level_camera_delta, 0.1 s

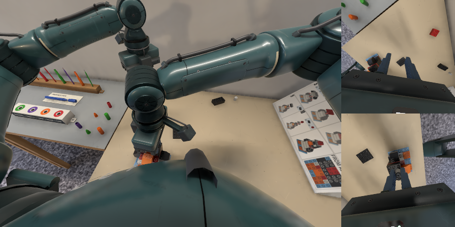R -43 344 166, 0 100 0, -23 0 -97, 15. L -91 283 378, 1 100 -1, 81 -1 58, 39. Base. Head 10 50. Camera 494, 0 76 64, 100 0 0

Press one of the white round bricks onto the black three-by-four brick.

R501502500500500500485 L500500500500500500500 B500500500
